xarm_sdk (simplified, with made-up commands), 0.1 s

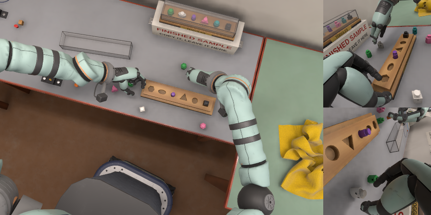R 616 -42 44, 42 6 -91, -15 99 0, 20, tips 13 17 105, 12 62 105, 5 36 62. L 482 108 66, -23 -43 -88, -87 49 -1, 14, tips 13 -21 104, 13 -58 105, 6 -36 62. Base. Camera 332 -52 1070, 13 7 -99, 45 -90 0
right.set_servo_cartesian([616.3, -41.5, 44.3, -179.7, 24.9, -171.3])
right.set_gripper_position(206)
right.move_thumb(12.6, 16.9, 104.8)
right.move_index(12.4, 61.6, 105.2)
right.move_middle(5.4, 36.4, 62.1)
left.set_servo_cartesian([482.3, 108.2, 66.3, -179.5, -28.9, -119.3])
left.set_gripper_position(144)
left.move_thumb(12.8, -20.8, 103.9)
left.move_index(13.3, -58.1, 105.0)
left.move_middle(5.6, -36.0, 62.2)
base.move(0.0, 0.0, 0.0)

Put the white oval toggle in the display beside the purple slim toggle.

right.set_servo_cartesian([616.3, -41.7, 43.8, -179.8, 24.9, -171.3])
right.set_gripper_position(209)
right.move_thumb(12.8, 16.4, 104.7)
right.move_index(12.3, 61.3, 105.2)
right.move_middle(5.3, 36.4, 62.2)
left.set_servo_cartesian([469.5, 155.4, 63.8, -180.0, -28.7, -128.5])
left.set_gripper_position(145)
left.move_thumb(12.9, -20.6, 103.9)
left.move_index(13.2, -58.0, 104.9)
left.move_middle(5.6, -36.1, 62.3)
base.move(0.0, 0.2, 0.0)
